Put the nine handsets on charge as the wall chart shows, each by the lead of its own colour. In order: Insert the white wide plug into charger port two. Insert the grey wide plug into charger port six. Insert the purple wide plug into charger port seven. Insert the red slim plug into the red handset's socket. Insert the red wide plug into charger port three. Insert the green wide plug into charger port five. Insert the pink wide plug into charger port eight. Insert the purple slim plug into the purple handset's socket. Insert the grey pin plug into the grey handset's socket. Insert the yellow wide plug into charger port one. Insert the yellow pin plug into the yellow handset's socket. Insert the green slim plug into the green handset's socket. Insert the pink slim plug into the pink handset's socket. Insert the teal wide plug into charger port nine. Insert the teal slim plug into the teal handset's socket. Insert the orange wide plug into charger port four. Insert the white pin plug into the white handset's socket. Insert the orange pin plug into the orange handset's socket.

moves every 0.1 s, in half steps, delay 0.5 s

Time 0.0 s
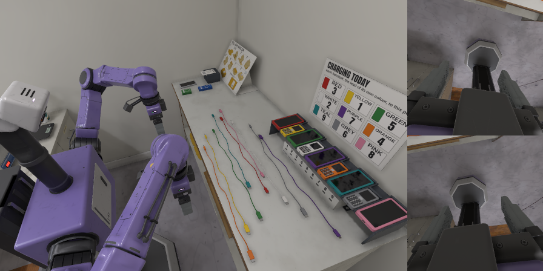C542 R471642335500600500534500406094e447596254 L441633409500600500534500406094e370594451

hold
R500496500 L500496500
R500488500e500488500 L500488500e500488500
R500474500e500474500 L500474500e500474500
R500460500e500458500 L500460500e500458500
R500446500e500450500 L499446499e500450500
R500434500e497444503 L499436499e499442496
R500436500e499444501 L500436500e500444497
R499442499e499444501 L500442500e499444499
R499448499e500446500 L500446500e500446500
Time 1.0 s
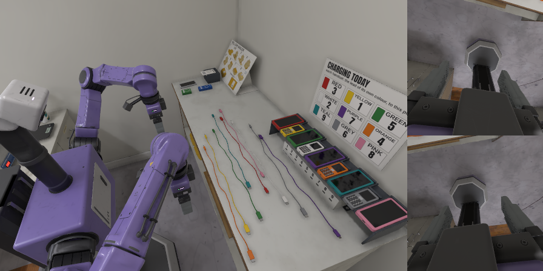C542 R471640335500600500534500406094e447594254 L441631409500600500534500406094e370592451

R500448500e500446500 L500446500e500446500
R500446500e500446500 L500446500e500446500
R500444500e500446500 L500444500e500446500
R500444500e500446500 L500446500e500446500
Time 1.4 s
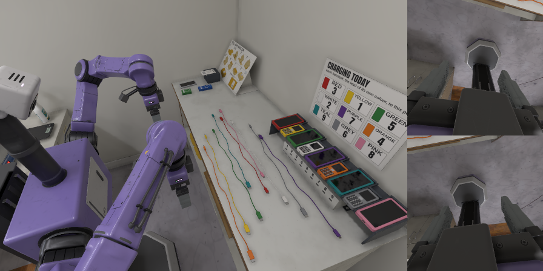C542 R471630335500600500534500406094e447585255 L441621409500600500534500406094e370583450

R500446500e500446500 L500446500e500446500
R500448500e500446500 L500448500e500446500
R500448500e500446500 L500446500e500446500
R500448500e500446500 L500448500e500448500
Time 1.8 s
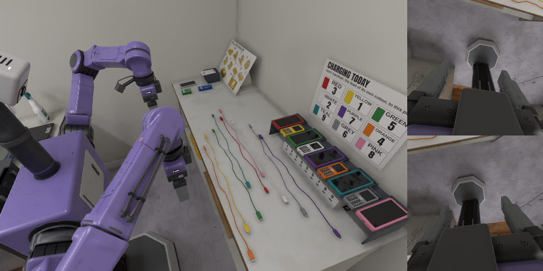C542 R471622335500600500534500406094e447576255 L441612409500600500534500406094e370574450

R499446501e500446500 L500448500e500448500
R499448501e500448500 L500450500e499448501
R500452500e501450499 L500452500e500450503
R500462500e503452497 L500460500e500452506
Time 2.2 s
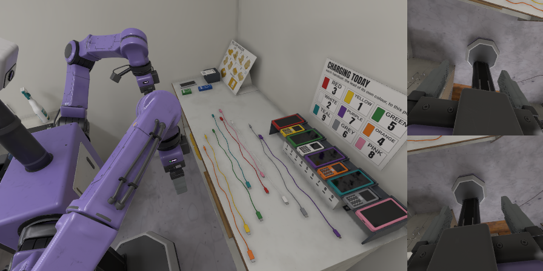C542 R471612335500600500534500406094e447567255 L441603409500600500534500406094e370565450

R500474500e503466497 L500474500e500466506
hold
hold
hold
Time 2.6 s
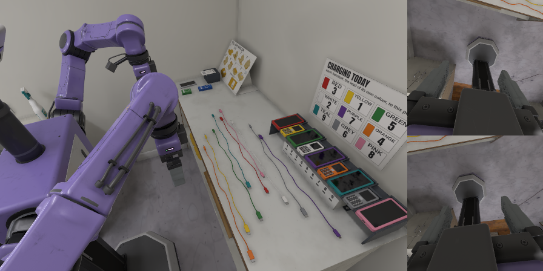C542 R471603335500600500534500406094e447558255 L441594409500600500534500406094e370556450

hold
B503500505
B508500514
B515500527
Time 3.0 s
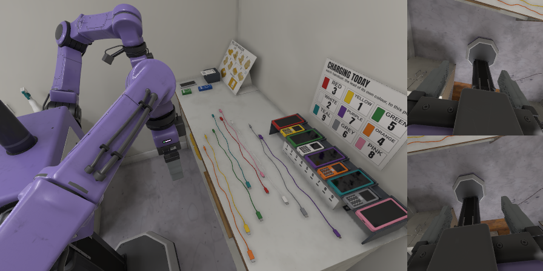C542 R471598335500600500534500406094e447552254 L441589409500600500534500406094e370550451

L503502506 B521501538
L504502507 B527501548
R504502507 B532502557
B536502565
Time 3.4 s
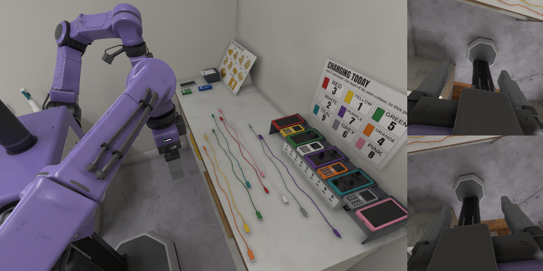C542 R471598336500600500535500406094e448552255 L441589410500600500535500406094e370550451

B540503571
L497500503 B543503575
B545503579
B546503580
